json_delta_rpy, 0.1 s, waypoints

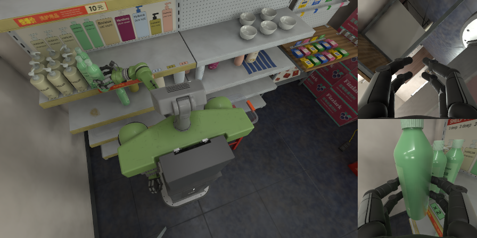R 498 306 1165, 37 91 -21, 93 -37 0, 52, tips 18 -37 146, 18 31 146, -18 31 146, -18 -37 146. L -67 235 452, -97 14 -19, 4 -71 -71, 20, tips 18 18 146, 18 -18 147, -18 -18 147, -18 18 147. Base. Camera -239 112 1863, 45 -16 -88, -34 -94 0

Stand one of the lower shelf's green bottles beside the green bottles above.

{"right": {"position": {"x": 50.1, "y": -41.9, "z": 1.4}, "rotation": {"roll": 1.0, "pitch": 0.2, "yaw": -3.9}, "grip": 0.29, "thumb": {"thumb_x": 0.2, "thumb_y": 23.4, "thumb_z": -5.8}, "index": {"index_x": 0.0, "index_y": -33.3, "index_z": -12.4}, "middle": {"middle_x": 0.0, "middle_y": -33.3, "middle_z": -12.6}, "ring": {"ring_x": 0.0, "ring_y": 34.6, "ring_z": -10.8}}, "left": {"position": {"x": -0.4, "y": -0.2, "z": 0.0}, "rotation": {"roll": 0.1, "pitch": -0.3, "yaw": -0.1}, "grip": 0.15, "thumb": {"thumb_x": 0.0, "thumb_y": -0.1, "thumb_z": 0.0}, "index": {"index_x": 0.0, "index_y": 0.5, "index_z": -0.4}, "middle": {"middle_x": 0.0, "middle_y": 0.6, "middle_z": -0.3}, "ring": {"ring_x": 0.0, "ring_y": -0.1, "ring_z": -0.3}}, "base": {"forward": 0.7, "left": 0.3, "turn_left": 0.0}}
